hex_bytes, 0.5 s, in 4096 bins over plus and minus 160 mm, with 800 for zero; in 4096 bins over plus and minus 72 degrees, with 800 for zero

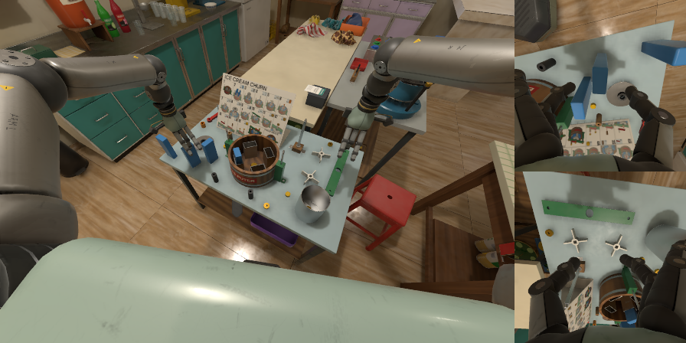R 353 491 482, 0 100 1, -33 1 -95, 60, tips 0 -40 145, 23 101 131, 0 38 146, -23 101 131. L -330 562 543, 2 100 -3, -70 4 71, 77, tips 0 48 145, 23 -102 130, 0 -46 147, -23 -102 129. Base. Camera 735, 0 83 56, 100 0 0

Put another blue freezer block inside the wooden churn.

8047FF8018008008008558008008008008008008008008008008008007F47F18DB8027FF7D68118007A57FF800800800800874800800800800800800800
